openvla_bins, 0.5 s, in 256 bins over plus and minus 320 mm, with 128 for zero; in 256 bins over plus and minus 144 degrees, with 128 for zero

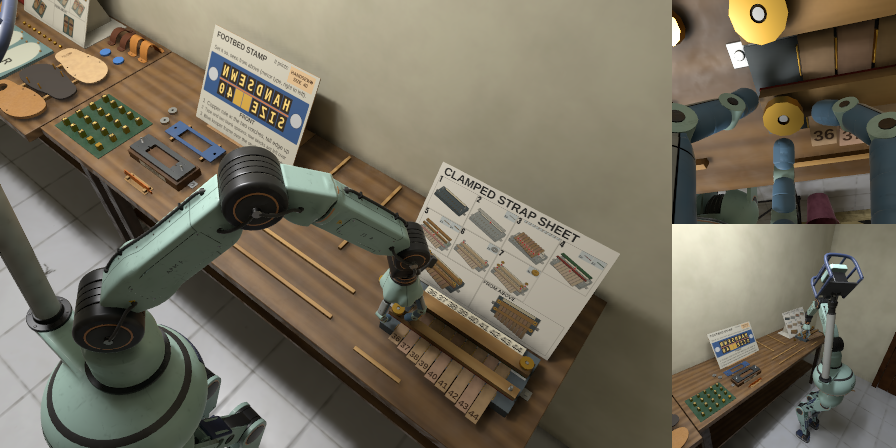R 142 198 1200, 1 61 79, 17 78 -61, 43, tips 0 -30 147, 19 22 146, -26 15 146. Base. Camera 1954, 0 -61 -79

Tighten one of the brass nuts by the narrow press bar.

128 128 128 128 95 85 78 128 128 128 129 127 128 128 128 128 128 128 128
